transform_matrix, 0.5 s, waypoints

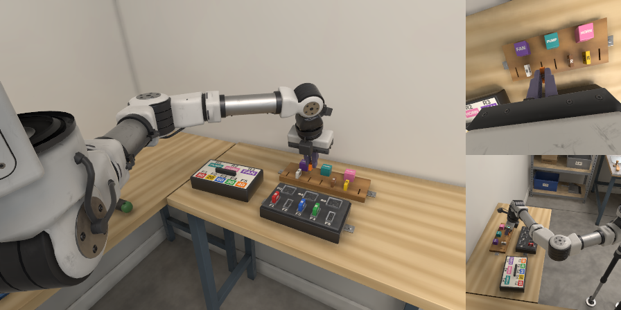R 866 -89 87, 33 0 -94, -1 -100 -1, 7. Camera 185 -286 496, 72 51 -47, 54 -84 -8
matrix: 0.944 -0.006 0.330 0.866 -0.008 -1.000 0.005 -0.089 0.330 -0.007 -0.944 0.087; gripper: 0.007

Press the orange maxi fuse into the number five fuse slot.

matrix: 0.946 -0.007 0.325 0.736 -0.009 -1.000 0.004 -0.171 0.325 -0.007 -0.946 0.108; gripper: 0.000
